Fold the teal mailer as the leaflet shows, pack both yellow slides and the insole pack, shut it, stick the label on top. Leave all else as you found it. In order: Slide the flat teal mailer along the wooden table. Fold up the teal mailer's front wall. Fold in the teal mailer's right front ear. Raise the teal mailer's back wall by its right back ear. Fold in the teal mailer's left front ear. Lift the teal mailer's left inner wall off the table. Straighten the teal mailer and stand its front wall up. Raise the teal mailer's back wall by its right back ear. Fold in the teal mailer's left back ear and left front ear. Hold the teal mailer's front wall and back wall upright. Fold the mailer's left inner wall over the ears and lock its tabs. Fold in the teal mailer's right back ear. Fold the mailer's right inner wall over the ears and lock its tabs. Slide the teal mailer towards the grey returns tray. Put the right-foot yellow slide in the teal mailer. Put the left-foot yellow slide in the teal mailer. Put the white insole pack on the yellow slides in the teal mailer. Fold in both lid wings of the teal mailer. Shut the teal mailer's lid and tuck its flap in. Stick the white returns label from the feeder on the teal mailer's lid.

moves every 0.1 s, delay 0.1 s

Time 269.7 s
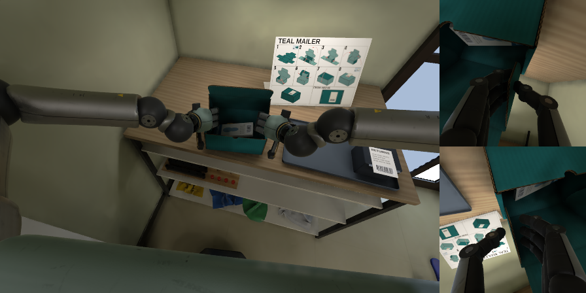C555 R541619368490557581402479503024t500478645i523520647m500520647r477520646e622551293 L489625377529558576404520522000t500508643i523494646m500494646r477493646e392556317 E506554

R522495498492484499500t500491500i500509500m500509500r500508500
R527500508491479500500t500489500i500511500m500511500r500511500
R528502513491478500500t500488500i500511500m500511500r500512500
R526502515491478499500t500487500i500512500m500512500r500512500
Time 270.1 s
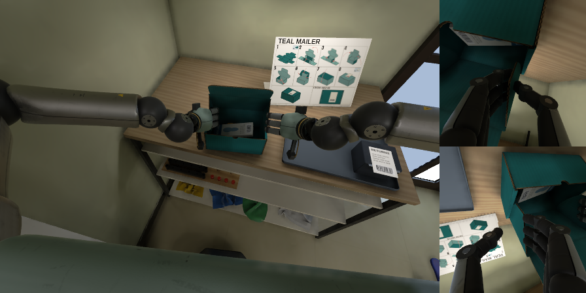C555 R550617365476565572403480486038t500471645i523528647m500528647r477527646e633547279 L489625378529558576404520522000t500508643i523494646m500494646r477493646e392556318 E506554

R523501517491478500500t500487500i500512500m500512500r500512500
R516500518490483505500t500487500i500512500m500512500r500512500e495493508
R509500520488488510500t500487500i500512500m500512500r500512500 Lt500483491r500517491
R502500522487492514500t500487500i500512500m500512500r500512500
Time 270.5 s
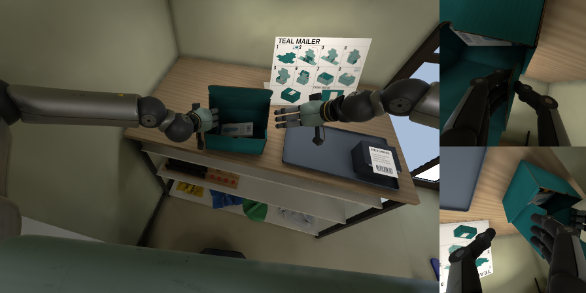C555 R559617372456573552412474461066t500458645i523541647m500541647r477541647e635545276 L489625378529558576404520521000t500508643i523494646m500494646r477493646e392556318 E506554

R497500524487494517500t500487500i500512500m500512500r500512500
R494499525486495518500t500487500i500512499m500512499r500512500
R492499526486496518500t500487500i500512499m500512499r500512500
R491499525486496517500t500492500i500511500m500511500r500511500
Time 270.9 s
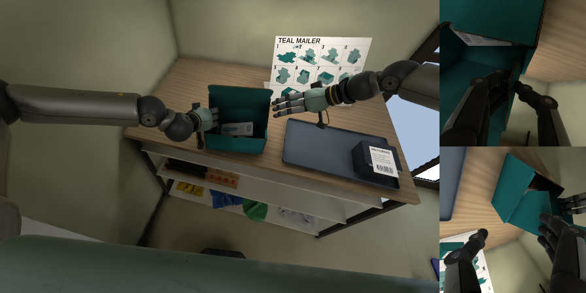C555 R558617382434568532426447460094t500444645i523555647m500555647r477555647e627547287 L489624377529558576404520521000t500508643i523494646m500494646r477494646e392556318 E506554

R491499525486496517500t500492500i500507500
R490499525487496517500m500504500
R490500523488496516500
R490500518490497513500i500502500e448522532 L500500498
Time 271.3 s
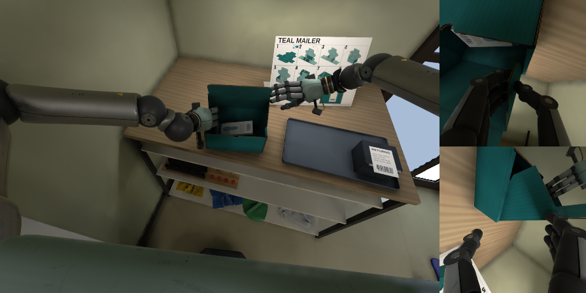C555 R554617393416553514445422470114t500434645i523564647m500566647r477566647e611554303 L488624377529558576404520521000t500509644i523494646m500494646r477494645e392555317 E506554

R488500514492498511500i500502499e450526524
R488501509494498509500
R485504504497499505500
R482506502
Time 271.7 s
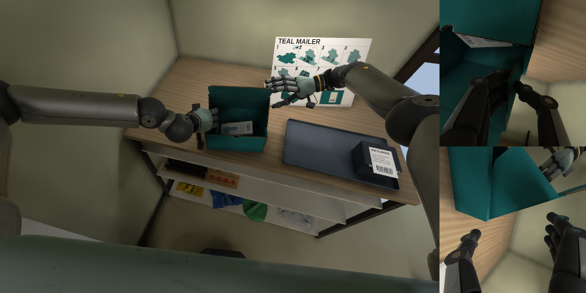C555 R550618400408539503462410479116t500432645i523566647m500566647r477566647e590565314 L489625377529558576404520521000t500509643i523494646m500494646r477494645e392556317 E506554

R480506499 Lt500483492
R479507497
R479507496501500500500
R479507496
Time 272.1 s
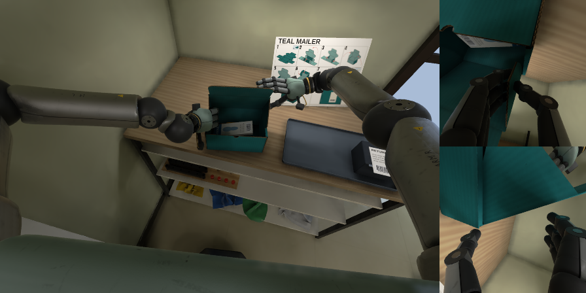C555 R541621401407537503463409479116t500432645i523566646m500566647r477566647e585568315 L489625377529558576404520521000t500509644i523494646m500494646r477494645e392556317 E506554

R483505494502500500500
R488504492503499500500
R494501493
R497500495501500500500
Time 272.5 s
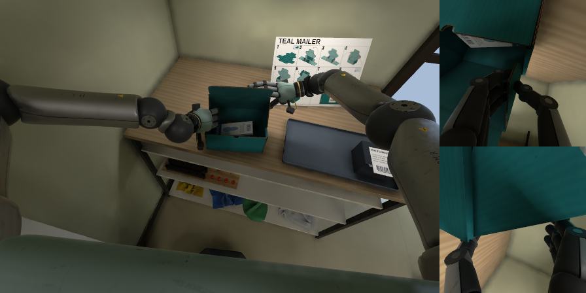C555 R534624400407537503463410477116t500432645i523566646m500566647r477566647e587568314 L489625377529558576404520522000t500509644i523494646m500494646r477494645e392556317 E506554

Rt500500499
hold
hold
hold
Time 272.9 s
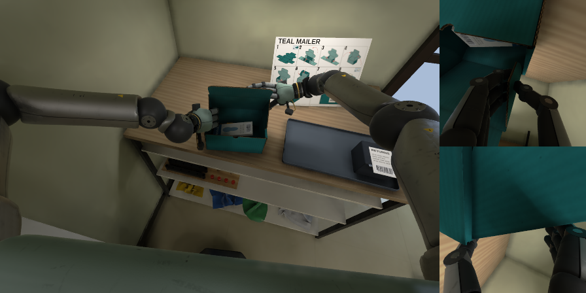C555 R533625399407537503463410476116t500432645i523566646m500566647r477566647e588568314 L489625377529558576404520522000t500509644i523494646m500494646r477494645e392556317 E506554

hold
R500498497
hold
hold
hold
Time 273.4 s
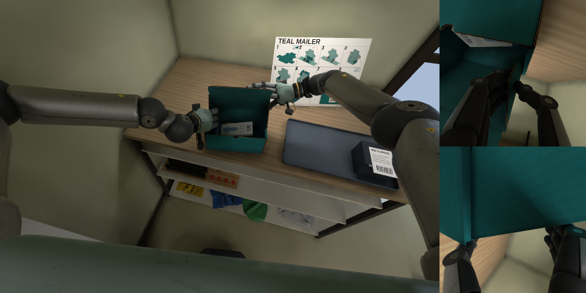C555 R533624399407537503463410476116t500432644i523566646m500566647r477566647e588567314 L489625377529558576404520522000t500509644i523494646m500494646r477494645e392556317 E506554

Rt500500501 Lt500492497i500506497m500506497r500509496
Lt500501500i500501500m500501500r500501500
Li500499500m500499500r500499500
hold
Rt500501500 Lt500501500i500499500m500499500r500499500
Li500499500m500499500
Rt500502500 Lt500505500i500495500m500494500r500495500
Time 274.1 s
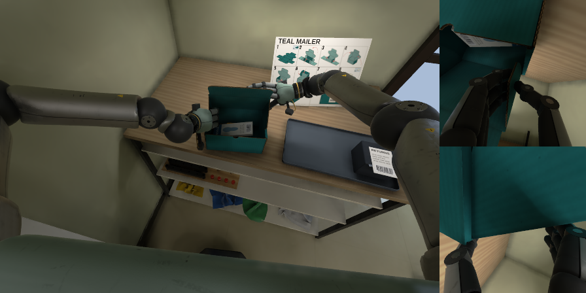C555 R534624399407537503463410476117t500432645i523566646m500566647r477566647e588567314 L489625377529558576404520521001t500511644i523492647m500492647r477492646e392556317 E506554

Lt500511500i500490500m500490500r500490500
Rt500501500 Lt500514500i500489500m500489500r500489500
Rt500499500 Lt500514500
Ri500499501 Lt500508500
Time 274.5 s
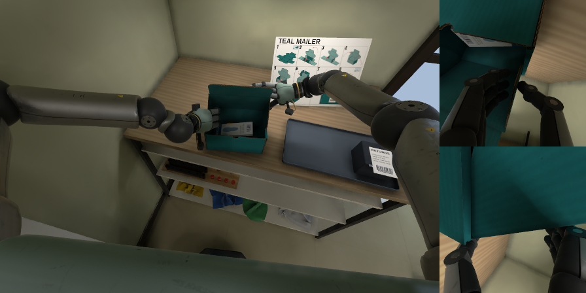C555 R534624399407537503463410476115t500433645i523566646m500566647r477566647e589567314 L489625377529558576404520521017t500519644i523485647m500484646r477484646e392556317 E506554

Lt500500501
Lt500496501
hold
L499496497499500500500t500497500
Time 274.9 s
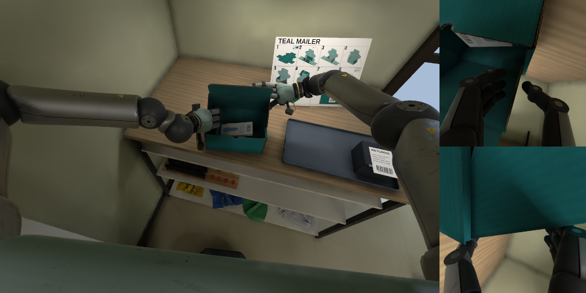C555 R534624399407537503463410476116t500432645i523566647m500566647r477566647e589567314 L489625377529558576404521521027t500525645i523481647m500480647r477480646e392556317 E506554

L498491494496500500500
Ri500499500 L498482489492502501500t500503500i500495500m500496500r500496501
L497472482487503503500t500507500i500492500m500492500r500492500
L496469479488505508500t500509500i500490500m500490500r500490500
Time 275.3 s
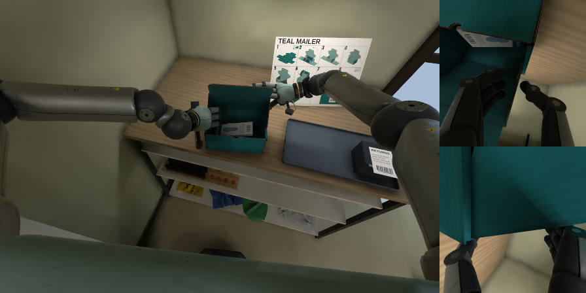C555 R534624399407537503463410476116t500432645i523566647m500566647r477566647e589567314 L488622375530562572405522521025t500522645i523480647m500480647r477480646e391553317 E506554

L498474480493508514500e517465509
Ri500499500 L501479482496511518500e523466511
L503480483498512520500
L505480484499513520500e531466510
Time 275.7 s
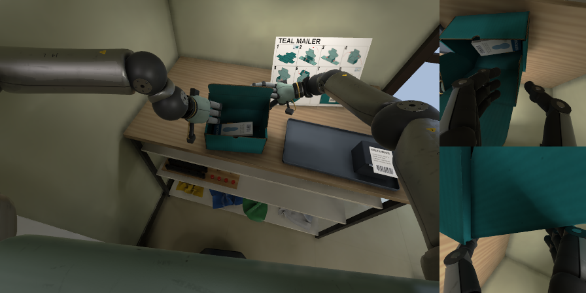C555 R534624399407537503463410476117t500432645i523566647m500566647r477566647e589567314 L487611367526575561405508530042t500530645i523470647m500470647r477471646e396540320 E506554

L507481485499513519500e531459506
L508482488501515515500e524457498
L509484491505517510500e507474495
L510485492508519506500e494492495
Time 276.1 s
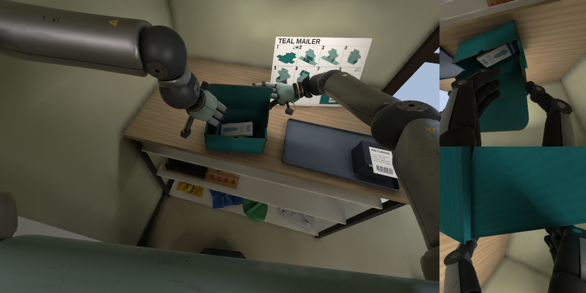C555 R533624399407537503463410476117t500432645i523566646m500566647r477566647e588567314 L489603361517581556415484549044t500531645i523470647m500470647r477470646e407523321 E506554

L511485494509521504500e488499494
L512485495509521504500e484505495
L512486496508520504500e485511497
L513486496508520504500e485509496
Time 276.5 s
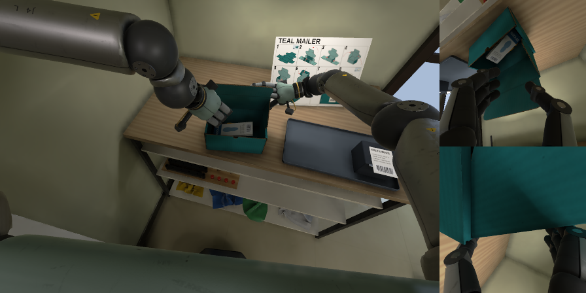C555 R534624399407537503463410476117t500432645i523566646m500566647r477566647e589567314 L495597359529575559434470569044t500531645i523470647m500470647r477470646e404521319 E506554

L514486496509521504500
L513485495509521504500
Ri500498501 L513485495509521503500
L513485496509520503500
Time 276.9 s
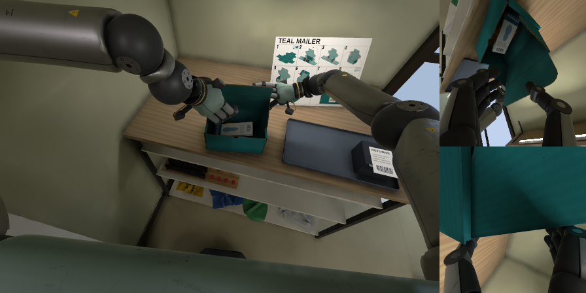C555 R533624399407537503463410476117t500432645i523566646m500566647r477566647e589567314 L501591357542570557460457581044t500531645i523470647m500470647r477470646e398523317 E506554

L513485496509521504500
L513486497508521504500
L513488498508520504500e494503497
L518491506507516503500e504501503
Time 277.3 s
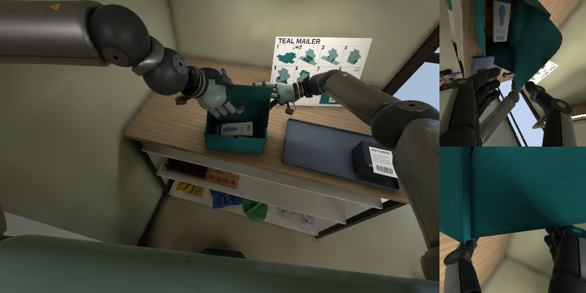C555 R534624399407537503463410476117t500432645i523566647m500566647r477566647e589567314 L507585356555566551489446583044t500531645i523470647m500470647r477470646e394526315 E506554

L526496519504509501500e519503513
L525501521e522504515
Ri500499500 L513501511501501500500
hold
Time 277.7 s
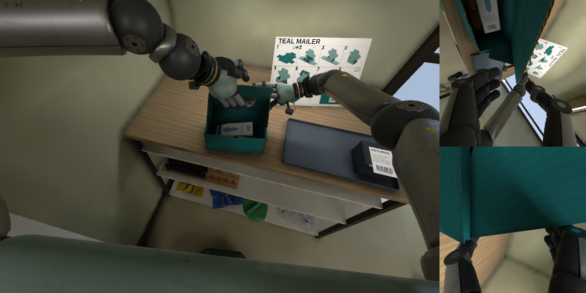C555 R534624399407537503463410476117t500432645i523566647m500566647r477566647e588567314 L516583363561565546503440580044t500531645i523470647m500470647r477470646e399526318 E506554

L498498497
hold
hold
hold
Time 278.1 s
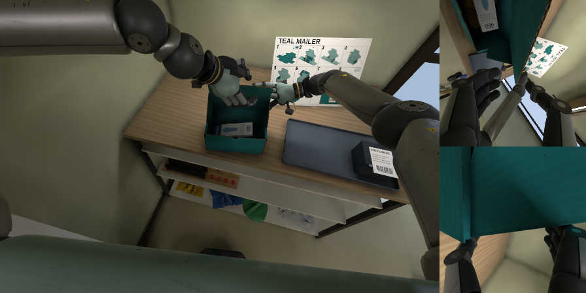C555 R534624399407537503463410476117t500432645i523565647m500566647r477566647e589567314 L517583363561565546504440580044t500531645i523470647m500470647r477470646e400526318 E506554

Ri500501500 L510507510497500500500t500497500i500503500m500503500r500502500
Ri500501499 L519514518495500501500t500495500i500505500m500505500r500505500
L520516517496500501500
L515514511t500498500i500501500m500501500r500501500
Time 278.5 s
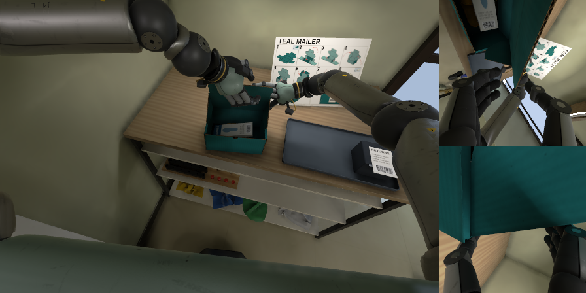C555 R534624399407537503463410476117t500432645i523565647m500566647r477566647e589567314 L521586367560567544504443582040t500530645i523472647m500472647r477471646e405527322 E506554

L508508505t500493498i500504499m500504499r500503499
Lt500497500i500503500m500503500r500502500
Lt500495500i500505500m500505500r500504500
Ri500500501 Lt500496501i500504501
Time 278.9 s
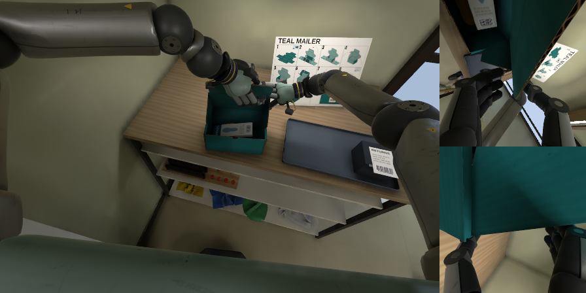C555 R533624399407537503463410476117t500432645i523566646m500566647r477566647e589567313 L525591371560568543504444583031t500524644i523476646m500476646r477475646e409530324 E506554

L500499499t500496500i500505500m500505500r500504500
Lt500495500i500505500m500505500r500504500
Lt500495500i500506500m500505500r500504501
Lt500495500i500505500m500505500r500504501
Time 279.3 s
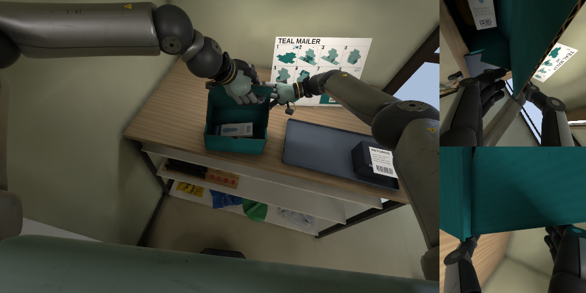C555 R534624399407537503463410476117t500432645i523566647m500566647r477566647e589567314 L525591371560567543504444583022t500521645i523481647m500481646r477479646e409530324 E506554

Lt500498500i500505500m500505500r500504500
Lt500501500i500506500m500505500r500506500
Li500505500m500505500r500506500
Li500506500m500505500r500505500
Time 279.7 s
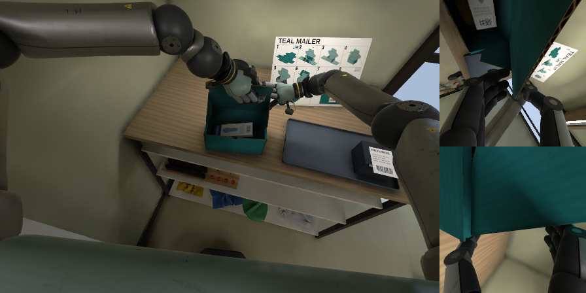C555 R533624399407537503463410476117t500432645i523566647m500566647r477566647e589567314 L525591371560567543504444583014t500518645i523487647m500486647r477483647e409530324 E506554

Li500506500m500505500r500506500
Li500506500m500505500r500506500
Lm500505500r500506500
Lm500504500r500506500
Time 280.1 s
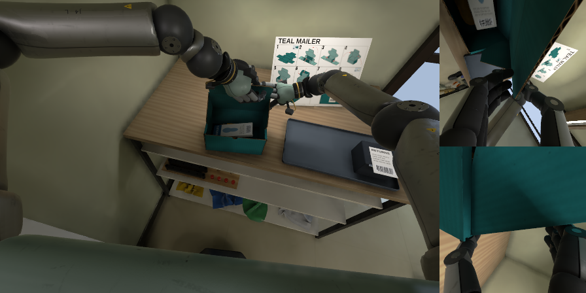C555 R533624399407537503463410476117t500432645i523566647m500566647r477566647e589567314 L525591371560567543504444583010t500519645i523493647m500492647r477490647e409530324 E506554

L499499499t500494498i500503498m500502499r500503498
Lt500498500i500501500m500501500r500502500
L499499499t500495500m500501500r500501500
Lt500498499i500501500m500501500r500501500
